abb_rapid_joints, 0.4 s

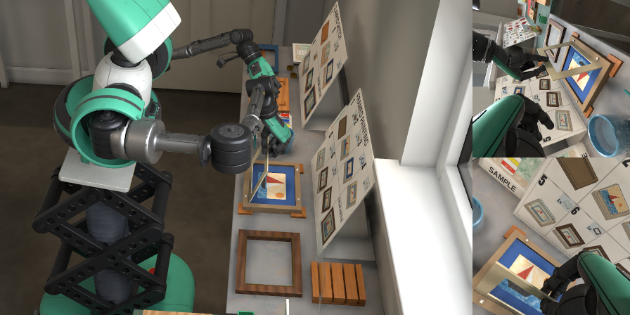R joints 104 16 -96 101 75 -86 86, 443 51 138, -33 -4 -94, 95 -3 -32, 0, tips 16 39 124, 24 52 125, 7 53 125, -10 42 56, -22 42 51. L joints 2 51 18 127 85 -71 -80, 462 266 177, 65 0 -76, 0 100 -1, 26, tips 15 -18 124, 15 -75 125, 6 -43 74, -10 -40 66, -22 -39 60. Torso joints 214. Base. Camera 368 -1507 1316, -1 79 -61, 100 4 4
T_ROB_R: MoveAbsJ [103.6,16.2,-96.2,100.6,74.9,-85.8,86.3], vmax, fine, tool0;
T_ROB_R: g_MoveTo 0.0;
T_ROB_R: Set_thumb [15.8,39.5,123.8];
T_ROB_R: Set_index [23.8,52.0,125.2];
T_ROB_R: Set_middle [6.5,52.9,124.7];
T_ROB_R: Set_ring [-9.8,42.4,55.8];
T_ROB_R: Set_little [-22.1,41.6,50.7];
T_ROB_L: MoveAbsJ [2.2,51.3,18.0,127.3,85.0,-70.6,-80.4], vmax, fine, tool0;
T_ROB_L: g_MoveTo 25.8;
T_ROB_L: Set_thumb [15.2,-18.3,124.1];
T_ROB_L: Set_index [15.1,-75.1,125.5];
T_ROB_L: Set_middle [5.9,-43.2,73.9];
T_ROB_L: Set_ring [-10.3,-40.2,65.9];
T_ROB_L: Set_little [-21.8,-39.5,59.8];
Set_torso [213.7];
Set_base [0.0,0.0,0.0];

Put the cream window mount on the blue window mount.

T_ROB_R: MoveAbsJ [100.7,13.3,-94.5,88.3,82.0,-86.7,76.3], vmax, fine, tool0;
T_ROB_R: g_MoveTo 0.4;
T_ROB_R: Set_thumb [18.6,54.9,117.7];
T_ROB_R: Set_index [21.2,42.4,121.2];
T_ROB_R: Set_middle [5.8,46.3,120.8];
T_ROB_R: Set_ring [-9.9,42.6,55.7];
T_ROB_R: Set_little [-21.6,41.7,51.4];
T_ROB_L: MoveAbsJ [2.2,51.3,18.1,127.4,85.0,-70.6,-80.4], vmax, fine, tool0;
T_ROB_L: g_MoveTo 26.2;
T_ROB_L: Set_thumb [15.2,-17.8,124.4];
T_ROB_L: Set_index [15.1,-75.7,125.3];
T_ROB_L: Set_middle [5.8,-43.2,74.0];
T_ROB_L: Set_ring [-10.3,-40.3,66.1];
T_ROB_L: Set_little [-21.3,-39.7,59.9];
Set_base [0.2,0.0,0.0];
